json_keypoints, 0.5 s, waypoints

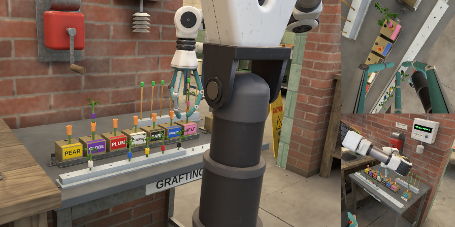R 410 -138 123, 0 0 -100, -99 -12 0, 28, tips 0 -21 199, 18 10 199, -17 10 199. Camera -446 414 401, 83 -49 -27, -50 -86 5
{"arm": {"points": [409.4, -137.6, 243.4, 433.6, -135.0, 123.5, 385.9, -140.6, 123.4], "thumb": [0.0, -20.8, 199.2], "index": [17.7, 10.1, 199.2], "middle": [-17.4, 10.1, 199.4]}}

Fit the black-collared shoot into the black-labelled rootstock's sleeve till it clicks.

{"arm": {"points": [361.0, -102.1, 205.1, 384.8, -99.4, 85.1, 336.9, -105.0, 85.1], "index": [18.3, 10.3, 199.1], "middle": [-17.5, 10.0, 199.4]}}
